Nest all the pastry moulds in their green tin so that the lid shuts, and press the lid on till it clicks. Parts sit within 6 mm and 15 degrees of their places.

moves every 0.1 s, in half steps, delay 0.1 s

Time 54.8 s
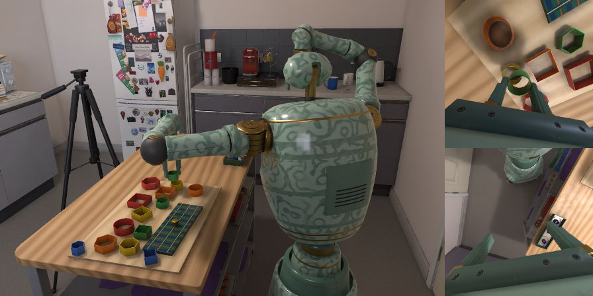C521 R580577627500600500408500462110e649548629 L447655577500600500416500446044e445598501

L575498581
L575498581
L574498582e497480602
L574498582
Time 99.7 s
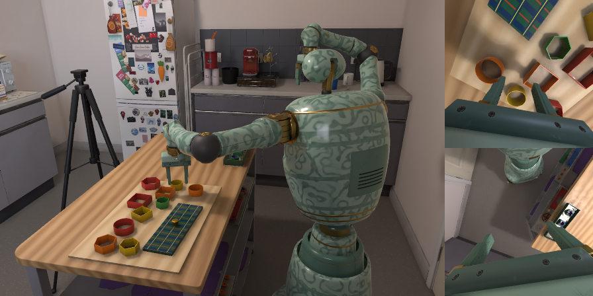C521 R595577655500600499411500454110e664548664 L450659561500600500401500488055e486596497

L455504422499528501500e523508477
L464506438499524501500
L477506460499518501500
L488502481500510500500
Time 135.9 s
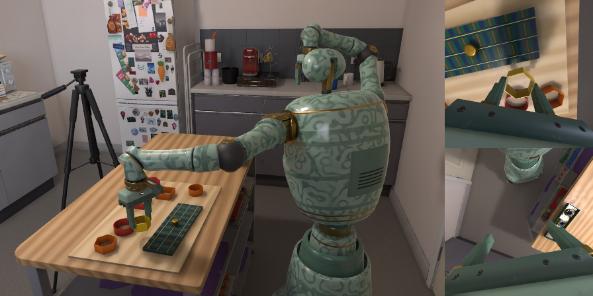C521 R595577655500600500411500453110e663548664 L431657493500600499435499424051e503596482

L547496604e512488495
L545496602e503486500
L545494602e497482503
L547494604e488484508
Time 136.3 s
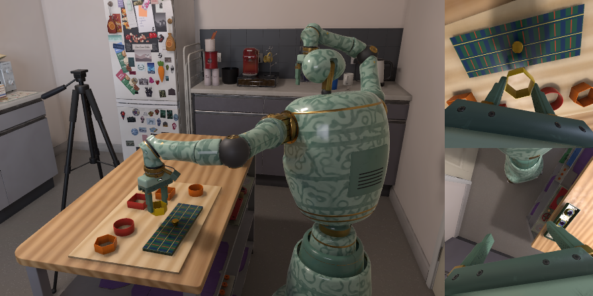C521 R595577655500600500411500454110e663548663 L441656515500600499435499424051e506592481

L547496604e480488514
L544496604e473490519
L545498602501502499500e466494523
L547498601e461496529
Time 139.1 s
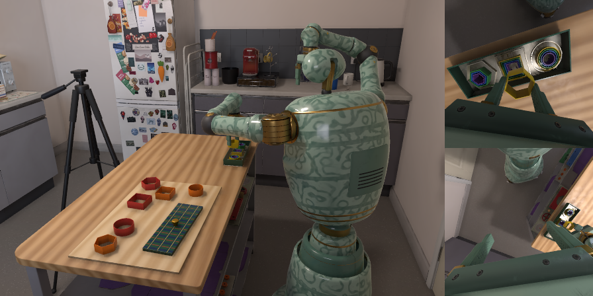C521 R595577655500600500411500453110e663548663 L511657670500600499433500426051e485608599

L538504590
L531502579
L520502556
L510502533
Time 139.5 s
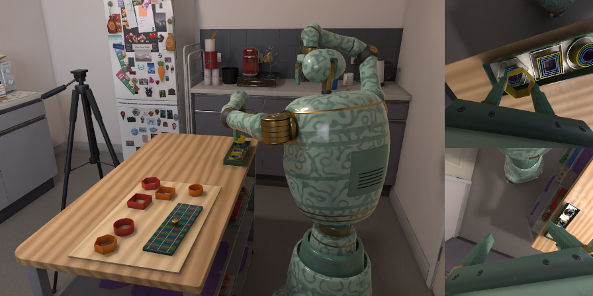C521 R595577656500600500411500453110e663548663 L520658688501600499433500426051e505607616

L502502515
hold
hold
hold
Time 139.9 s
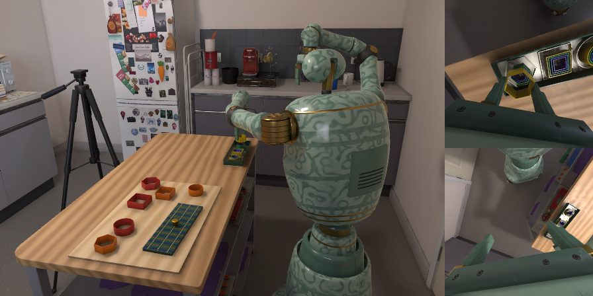C521 R595577655500600500411500453110e663548663 L521658691500600500433500426051e511606619

hold
hold
hold
L498498496
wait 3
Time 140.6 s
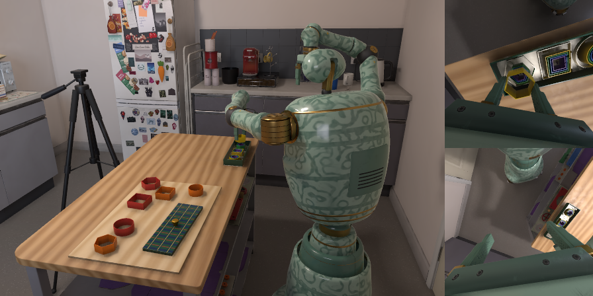C521 R595577655500600500411500453110e663548664 L520658691500600500433500426051e510606619

hold
L504512496500502500500
L505524494
L504528496
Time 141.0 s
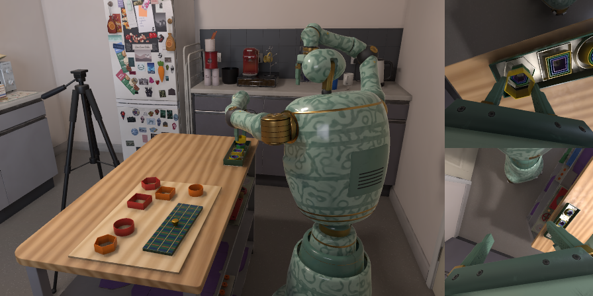C521 R595577655500600500411500453110e663548664 L521660691500600500432500426051e510607618

L501528499
L501534499
L501536499
L500526500
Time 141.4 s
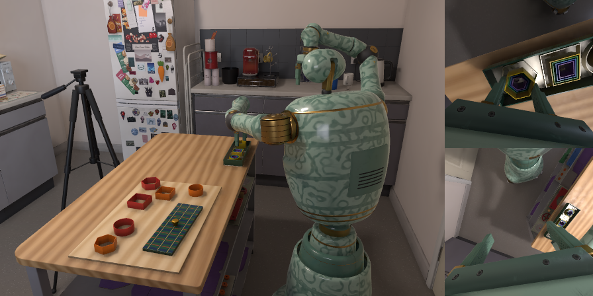C521 R595577655500600500411500453110e663548664 L521668690500600500432500426051e511612618

L500514500
L500504500
hold
hold
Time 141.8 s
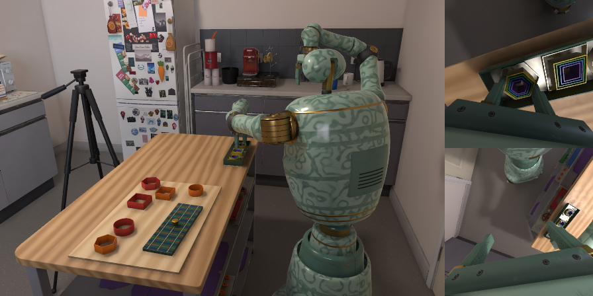C521 R595577655500600500411500453110e663548663 L521670690500600500432500427052e512612618

L500502500500500500510
L500502500501500501506
hold
L500502500500500500500
L499486499
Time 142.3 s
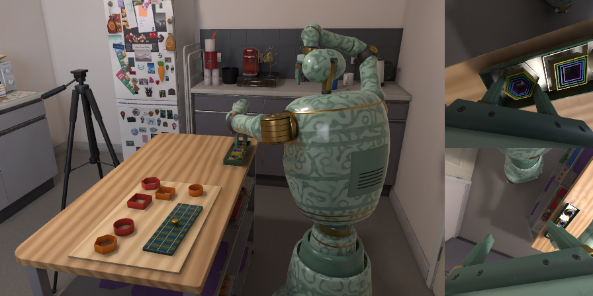C521 R595577655500600500411500453110e663548664 L521670690500600500432500427058e511613618

L500458497
L494448486500498500500
L480460466500494500500
L463476440500490500513
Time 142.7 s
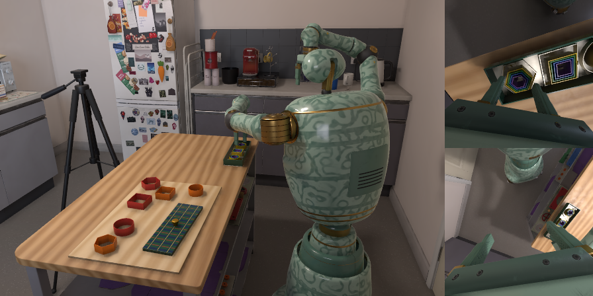C521 R595577656500600500411500453110e663548664 L521664689500600500432500426058e509610617

L449484416500490500500
L442490406499490499500
L441492401499490499500
L441496401499490499500
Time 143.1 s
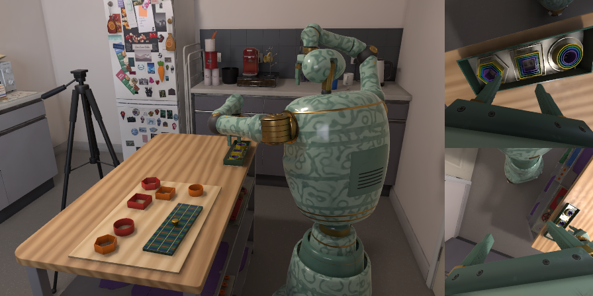C521 R595577655500600499411500453110e663548664 L510660674499600501438500422071e489610603

L439496403497490497500
L439498403496490499500
L441498401497490500500
L441498401499490499500e460500400
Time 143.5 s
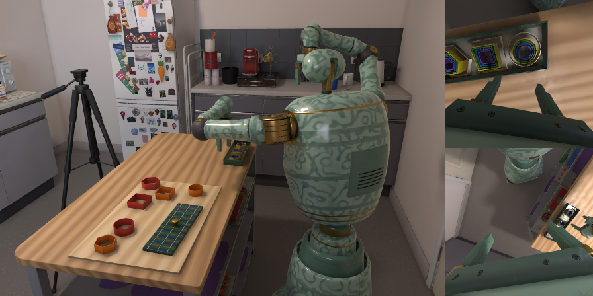C521 R595577655500600499411500453110e664548664 L497659653500600501444501417071e475609583

L439498403499490499500
L439500403497492500500
L439498403497492500500
L439498403499490499500
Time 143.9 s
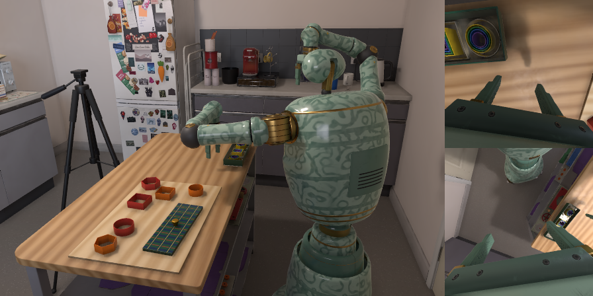C521 R595577655500600499411500453110e663548664 L483658632500600501450501414071e468608560

L441500404499490499500
L441502404499490499500
L441502404499490499500
L439500403499490501500
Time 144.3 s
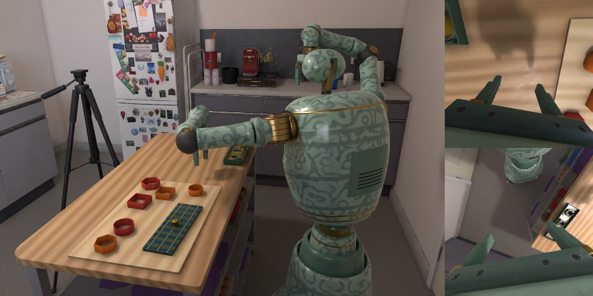C521 R595577655500600499411500453110e663548664 L470658611500600501456501410071e467605538

L441500404499490501500
L441502404500490500500
L439504406500490500500
L439504406499490499500
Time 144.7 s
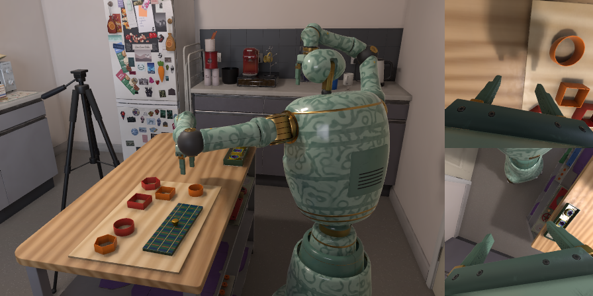C521 R595577655500600499411500453110e663548664 L457659590500600501463501407071e472599518

L442504406497490500500
L445504411499490501500
L450504421500490500500
L461504438500492500500
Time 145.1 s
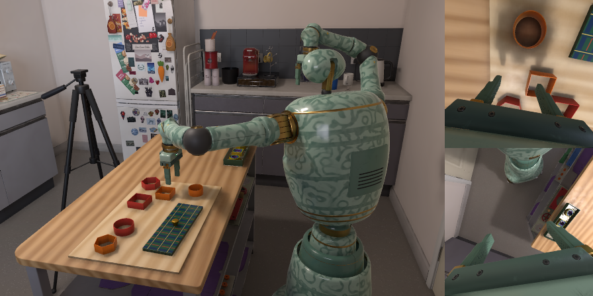C521 R595577655500600500411500453110e663548664 L444660570500600500470500405071e478593507

L475504459499494501500
L487504478
hold
L499500499
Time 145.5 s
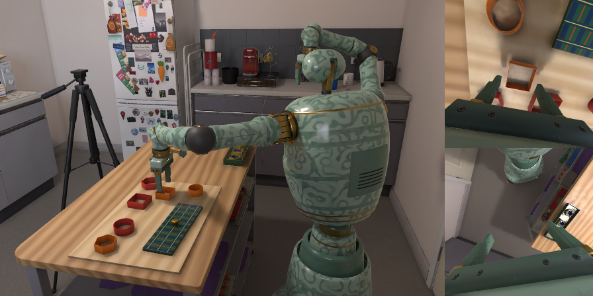C521 R595577655500600500411500453110e663548664 L437661561500600500475500403071e481591503

L500498500
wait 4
L501500501
hold
hold
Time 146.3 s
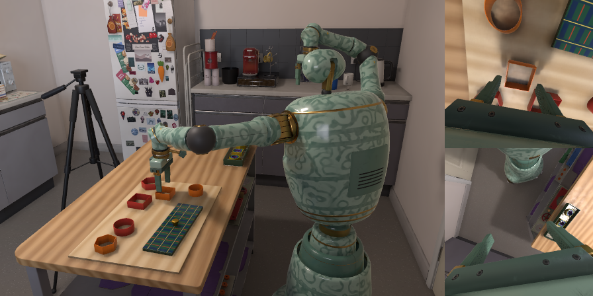C521 R595577655500600500411500453110e663548663 L437661561500600500475500403071e481591503

hold
L503514497
L504528498
L503536500
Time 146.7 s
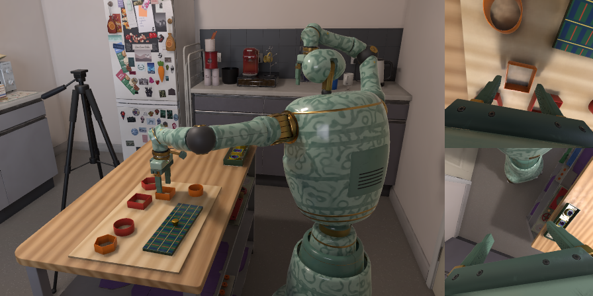C521 R595577655500600500411500453110e663548663 L438664560500600500475500403071e481591503

L501534499
L501520499
L500504500501498501485
L501500499
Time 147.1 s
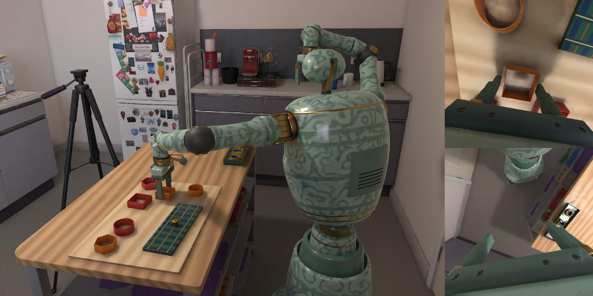C521 R595577655500600500411500453110e663548663 L438669560500600500475500403071e480592505

L501502499
hold
L500502500500500500495
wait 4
L501468499e507504490
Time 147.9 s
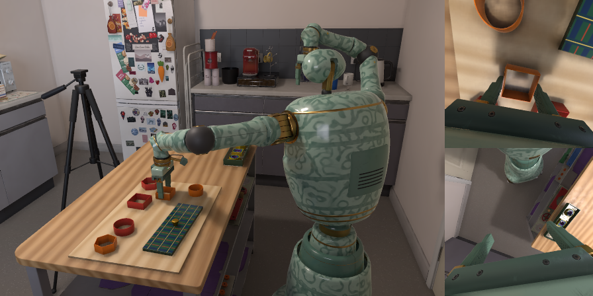C521 R595577655500600500411500453110e663548664 L438669560500600500475500403060e480592505

L503438503e509500487
L515442519e501496499
L531466541
L545480561
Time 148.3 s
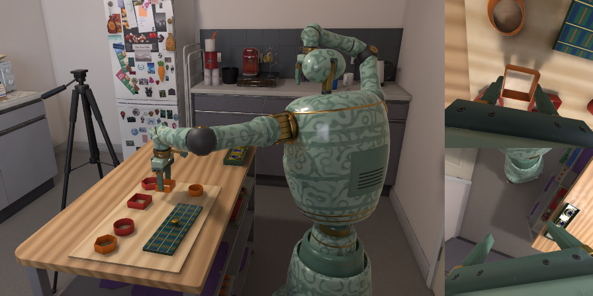C521 R595577655500600500411500453110e663548663 L439660562499600500475500403060e481591503

L555484576
L561488584
L561494584
L561496584
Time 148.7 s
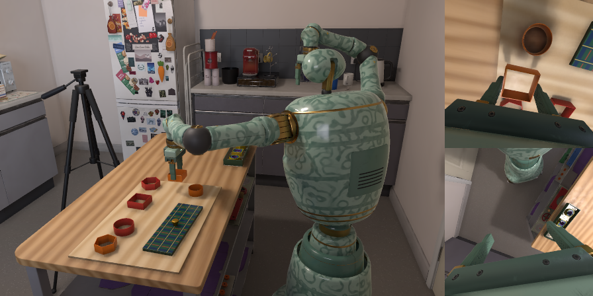C521 R595577655500600500411500453110e663548663 L451657578499600500475500403060e477594510

L561496584501498499500
L561496584
L561496584
L561496584e479526583
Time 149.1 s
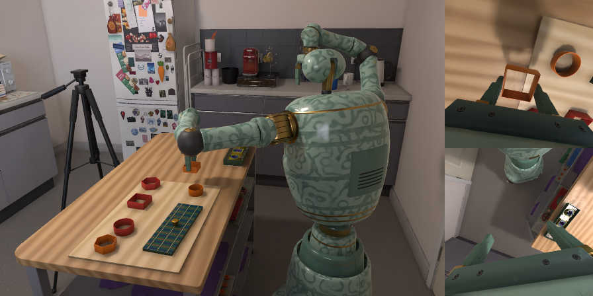C521 R595577655500600500411500453110e663548663 L464656596500600500476500403060e470600523

L561498584
L561498584
L561500584
L561500584501498499500
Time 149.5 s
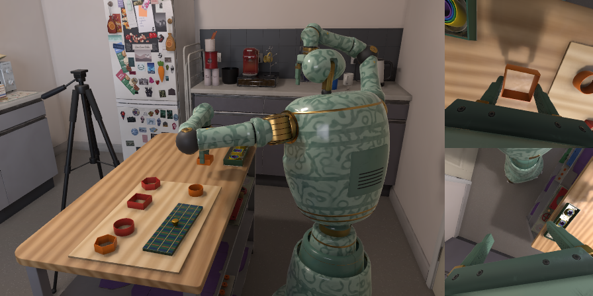C521 R595577655500600500411500453110e663548663 L478656615500600500476500403060e467606543

L561500584
L561500584
L561500584
L561502584
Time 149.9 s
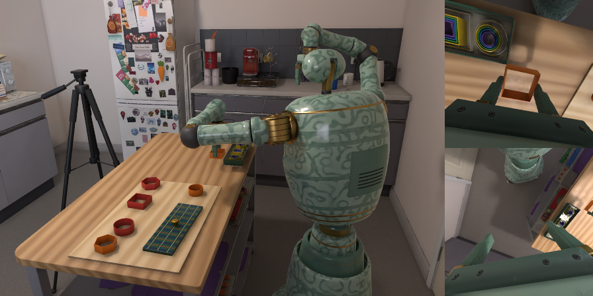C521 R595577655500600500411500453110e663548663 L491656634500600499477499403060e468608565

L560502586
L560504586503498500500
L560504583
L554504575e549510574
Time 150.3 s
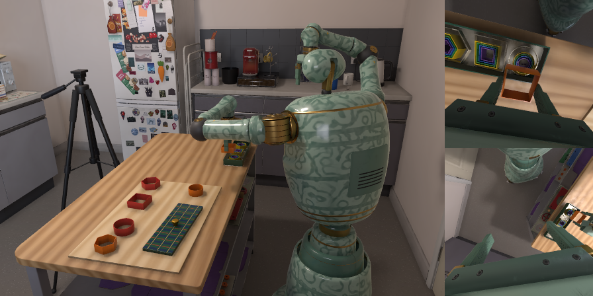C521 R595577655500600500411500453110e663548663 L506657655500600499478499402060e479609590

L545506564
L532506545
L520504526
L506502511
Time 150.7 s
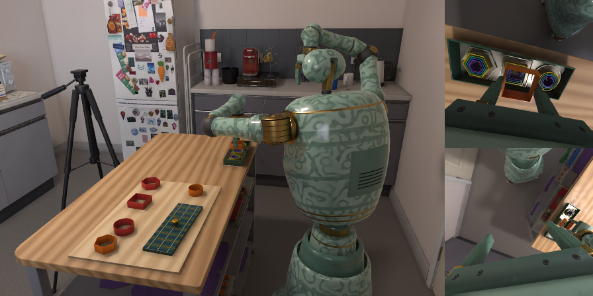C521 R595577656500600500411500453110e663548663 L515658666500600500478500402060e486610600

hold
L500500500
hold
L501502499
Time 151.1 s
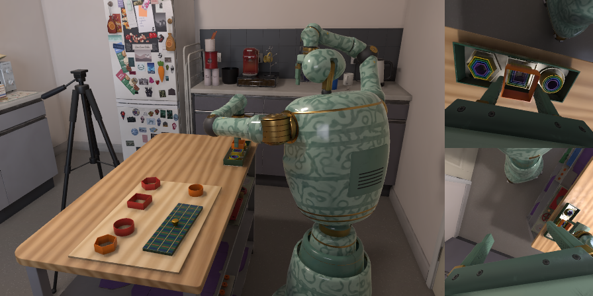C521 R595577655500600500411500453110e663548664 L516658668500600500478500402060e487610601

L499510499
L494520500
L496526502
L500528500
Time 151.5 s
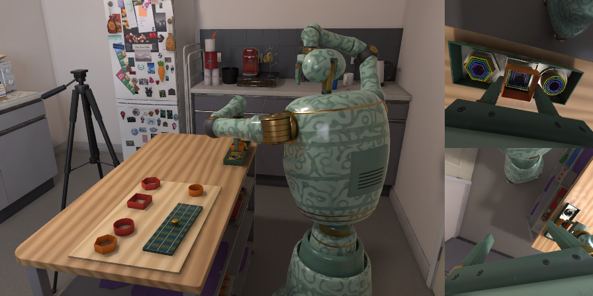C521 R595577655500600500411500453110e663548664 L515662668500600500478500402060e487612601

L501534499
L501536499
L500526500
L500514500
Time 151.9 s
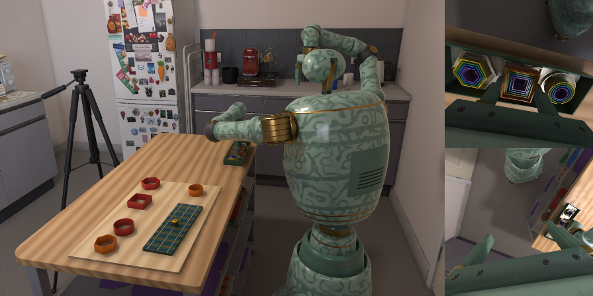C521 R595577655500600500411500453110e663548664 L516669668500600500478500402060e488616600

hold
hold
hold
L500502497500500500510
L500502497500500500506
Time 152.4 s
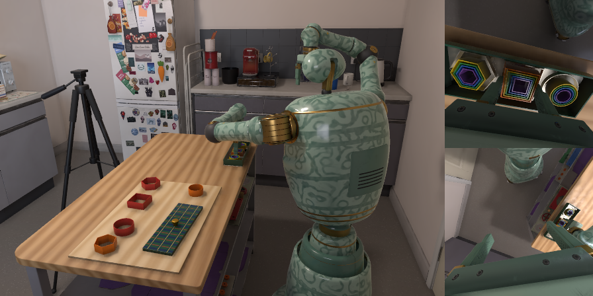C521 R595577655500600500411500453110e663548664 L516670668500600500478500402060e489617600

L500502497
hold
L500486500
L500460500
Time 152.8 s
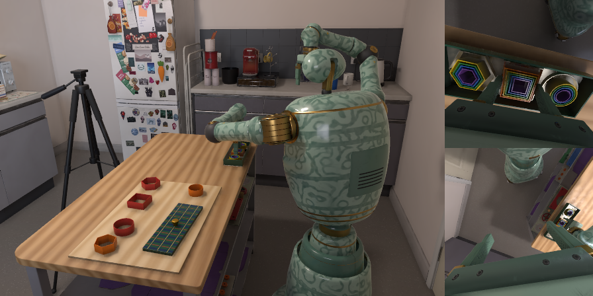C521 R595577655500600500411500453110e663548664 L516670668500600500478500402066e489617600

L494450486500504500500
L485464463500514500500
L474480436500518500505
L463488416500520500500e448504426
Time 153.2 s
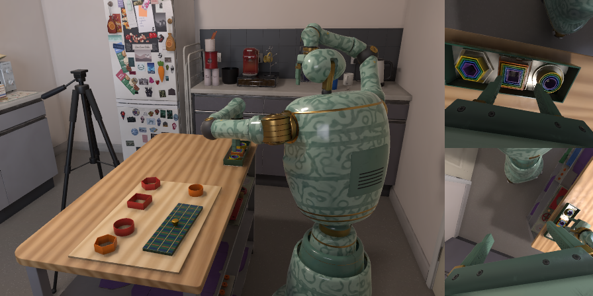C521 R595577655500600499411500453110e663548664 L513662663500600500472500404066e485613597

L456492405500520500500
L458494400497520500500
L458494400497520500500
L456496399497520500500
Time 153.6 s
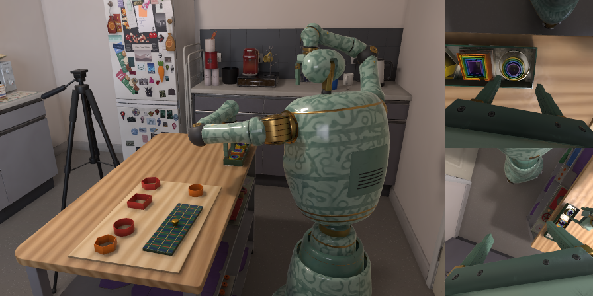C521 R595577655500600499411500453110e663548664 L504660643500600501458501409071e474613579

L456498399497520500500
L456498402497520500500
L456498402497520500500
L456500399499520499500
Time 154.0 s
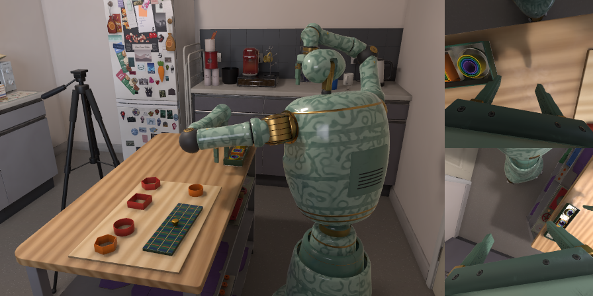C521 R595577655500600499411500453110e663548664 L494659622500600501444500417071e467611556

L456502399499518499500
L455502401497518500500
L456502402497520500500
L458502400499520501500
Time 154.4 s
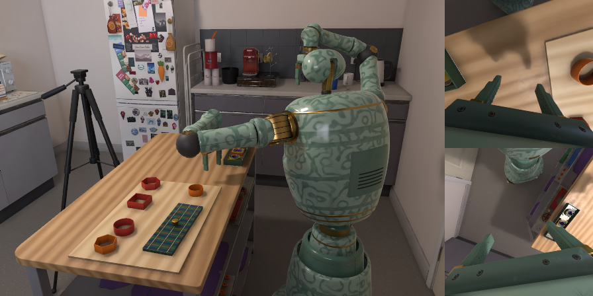C521 R595577655500600499411500453110e663548664 L484660600500600500433500426071e468605531

L456502402500520500500
L456504402499520499500
L459506407497520500500
L464506417499520501500
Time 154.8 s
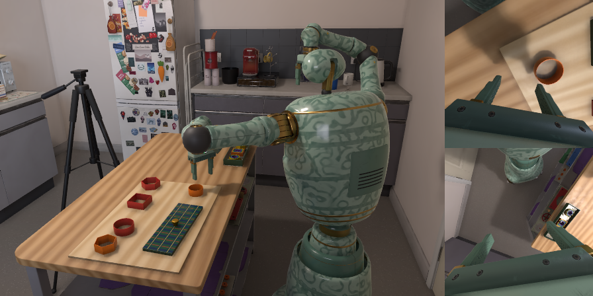C521 R595577655500600499411500453110e663548664 L474661579500600500423500437071e477593509

L471506436500516500500
L481506459500512500500
L490504478
L497502492500502500500
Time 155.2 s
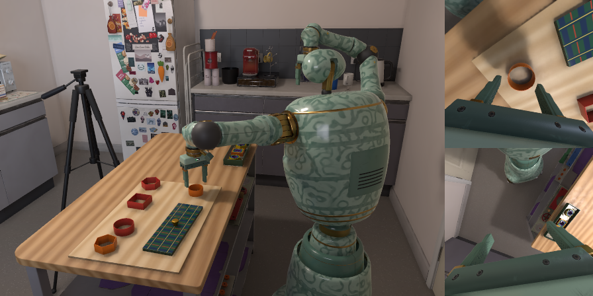C521 R595577655500600500411500454110e663548664 L469662567500600500416500446071e485586499

L500500497
hold
hold
L501506499
L501514499
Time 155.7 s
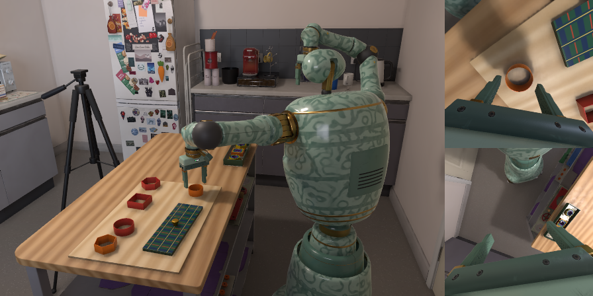C521 R595577655500600500411500453110e663548663 L468662566500600500416500446071e486585498

L500524500
L500530500
L500520500
L501506499499500501484
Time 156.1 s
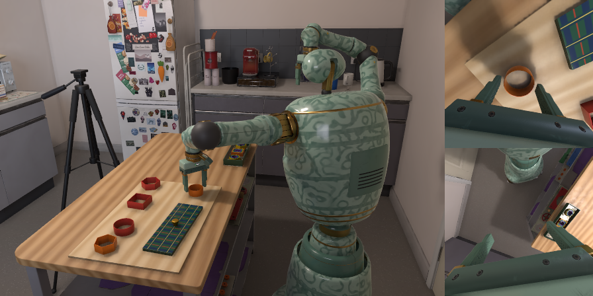C521 R595577655500600500411500453110e663548663 L468668566500600500416500446071e485587499

L501502499
hold
hold
hold
L500502500500500500495
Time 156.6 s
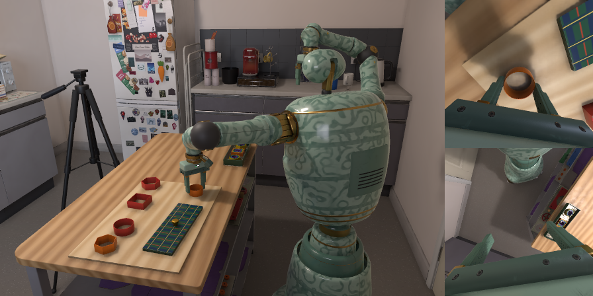C521 R595577655500600500411500453110e663548663 L468669566500600500416500446058e484587500

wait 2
L500468500
L503438503
L514444523
L525466547
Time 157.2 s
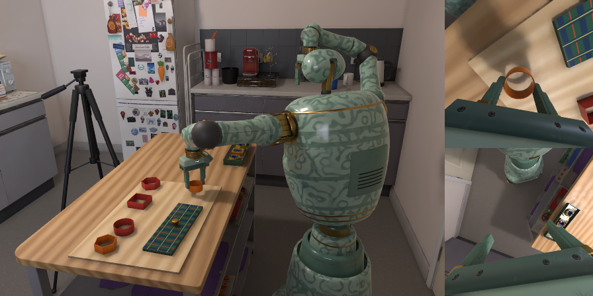C521 R595577655500600500411500453110e663548663 L468662566500600500416500446058e486585498

L537480573
L546486589
L551490596
L551494596
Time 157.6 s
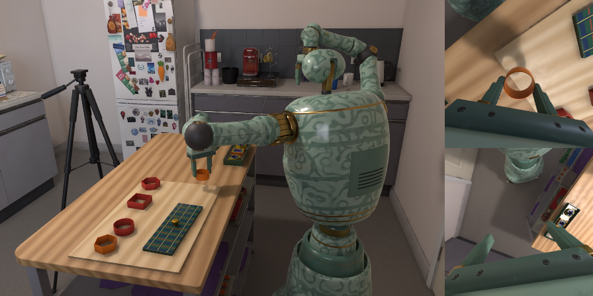C521 R595577655500600500411500454110e663548663 L476657581500600499416500446058e477591509

L551496596e459570609
L551496599e470560618
L551498599
L552502598
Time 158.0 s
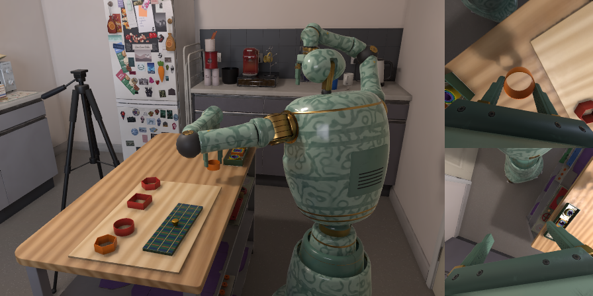C521 R595577655500600500411500453110e663548663 L487655602500600499416500446058e468606532

L552502598
L552502598
L551504596
L549506595503500500500
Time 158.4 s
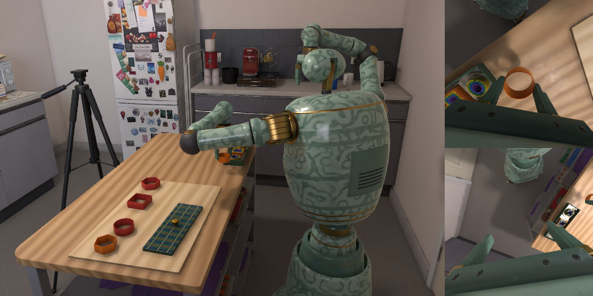C521 R595577655500600500411500453110e663548663 L499656624500600499416499446058e468613559

L546506587
L540508573
L527508551
L514506529
